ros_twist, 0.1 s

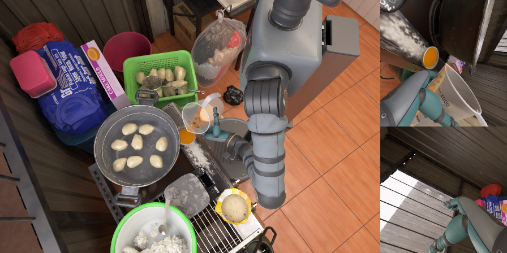R 469 -83 1340, 50 86 15, 87 -48 -10, 96, tips 15 -12 123, 21 106 124, 4 106 125, -13 107 122, -28 104 102. L 208 89 865, 59 -75 30, -63 -20 75, 96, tips 15 17 121, 21 -111 122, 4 -105 125, -13 -104 122, -28 -97 106. Camera 183 470 1750, 7 -34 -94, -98 -20 -1

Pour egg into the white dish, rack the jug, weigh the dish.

right_twist: {linear: {x: 0.000, y: 0.000, z: 0.000}, angular: {x: 0.00, y: 0.00, z: 0.00}}
right_gripper: {position: 0.096}
right_thumb: {thumb_x: 0.000, thumb_y: 0.000, thumb_z: 0.000}
right_index: {index_x: 0.000, index_y: 0.000, index_z: 0.000}
right_middle: {middle_x: 0.000, middle_y: 0.000, middle_z: 0.000}
right_ring: {ring_x: 0.000, ring_y: 0.000, ring_z: 0.000}
right_little: {little_x: 0.000, little_y: 0.000, little_z: 0.000}
left_twist: {linear: {x: -0.036, y: 0.009, z: 0.074}, angular: {x: 0.36, y: -0.24, z: 0.18}}
left_gripper: {position: 0.096}
left_thumb: {thumb_x: 0.000, thumb_y: 0.000, thumb_z: 0.000}
left_index: {index_x: 0.000, index_y: 0.000, index_z: 0.000}
left_middle: {middle_x: 0.000, middle_y: 0.000, middle_z: 0.000}
left_ring: {ring_x: 0.000, ring_y: 0.000, ring_z: 0.000}
left_little: {little_x: 0.000, little_y: 0.000, little_z: 0.000}
